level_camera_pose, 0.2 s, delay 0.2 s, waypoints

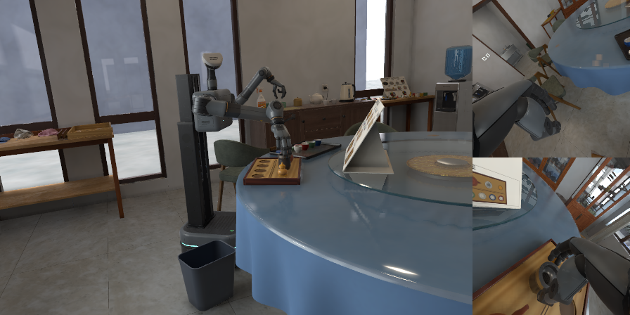R 200 354 1527, 0 100 0, 8 0 -100, 61, tips 16 7 124, 27 84 125, 6 86 125, -13 42 58. L 316 166 2614, -1 100 0, -98 -1 18, 22, tips 17 -28 123, 25 -66 125, 6 -66 124, -13 -40 67. Base. Camera 1212, -2 23 97, 100 7 0
R550589632500600500508500400061t500500500i500500500m500500500r500500500 L579541903499600500402499518022t500500500i500500500m500500500r500500500 B500500500

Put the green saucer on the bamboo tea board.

R550586633500600500508500400062i500502500m500501500r500499507 Lt500501500
